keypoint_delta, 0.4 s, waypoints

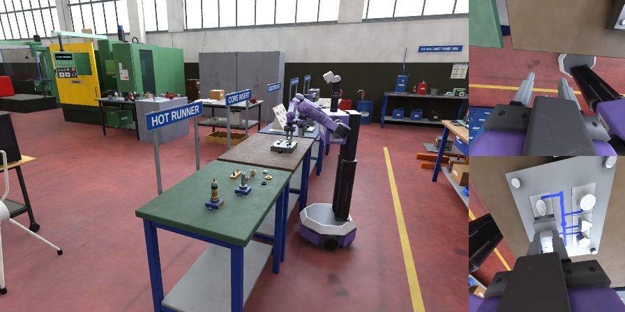R 495 661 2420, 1 100 0, -91 1 41, 24. L 510 532 2055, 0 100 0, 51 0 86, 50. Base. Camera 763, 0 32 95, 100 0 0

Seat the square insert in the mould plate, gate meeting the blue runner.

R501509499479500510522500491 L501500500 B500500500
